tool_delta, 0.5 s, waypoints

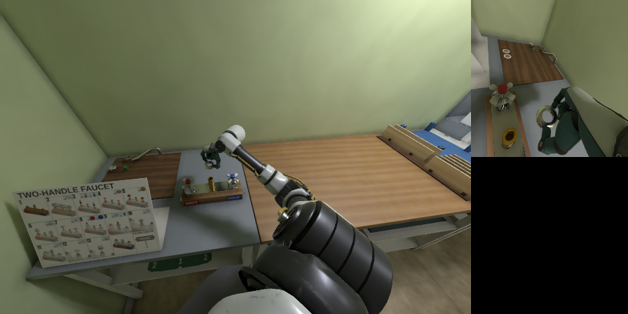R -125 542 540, -14 98 -17, -79 -1 62, 25, tips 17 20 106, 16 75 108, 6 45 65, -10 42 58, -22 41 52. Base. Head -48 42. Camera 689, 0 67 74, 100 1 0

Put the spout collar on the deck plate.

R500506503501500500485t500503499i501496499m500500500r500500500l501499501 B487498482 E501500
